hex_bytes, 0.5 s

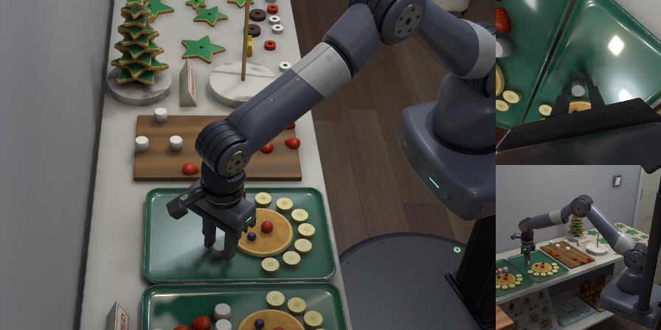R 8 1055 943, 0 100 0, -78 0 63, 33. Base. Camera 1081, 4 68 74, 100 -5 0

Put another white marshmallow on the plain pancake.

7B487461D7FE7F97C7A72800800800
